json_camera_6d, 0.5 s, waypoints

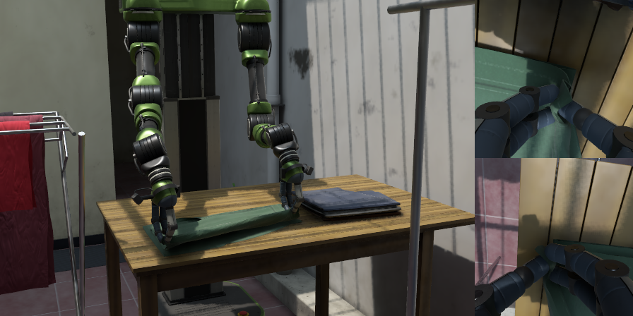R -191 208 1460, 1 98 19, -56 -15 82, 0, tips 0 -12 144, 12 0 145, -12 2 145. L 172 159 1748, 1 98 18, 49 15 -86, 0, tips 0 12 144, 12 -3 146, -12 -3 146. Base. Camera 1328, -1 -98 -18
{"right": {"position": [-0.191, 0.208, 1.460], "rotation": [-0.829, 0.115, -0.547, -0.559, -0.147, 0.816], "gripper": 0.000, "thumb": [0.000, -0.012, 0.144], "index": [0.012, 0.000, 0.145], "middle": [-0.012, 0.002, 0.145]}, "left": {"position": [0.172, 0.159, 1.748], "rotation": [0.871, -0.095, 0.482, 0.492, 0.152, -0.858], "gripper": 0.000, "thumb": [0.000, 0.012, 0.144], "index": [0.012, -0.003, 0.146], "middle": [-0.012, -0.003, 0.146]}, "base": [0.000, 0.000, 0.000]}

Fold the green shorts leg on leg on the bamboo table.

{"right": {"position": [-0.202, 0.204, 1.478], "rotation": [-0.832, 0.108, -0.545, -0.555, -0.145, 0.819], "gripper": 0.000, "thumb": [0.000, 0.012, 0.131], "index": [0.012, -0.018, 0.135], "middle": [-0.012, -0.017, 0.135]}, "left": {"position": [0.167, 0.156, 1.769], "rotation": [0.870, -0.100, 0.483, 0.493, 0.153, -0.856], "gripper": 0.000, "thumb": [0.000, -0.013, 0.130], "index": [0.012, 0.017, 0.134], "middle": [-0.012, 0.016, 0.135]}, "base": [0.017, 0.000, 0.000]}
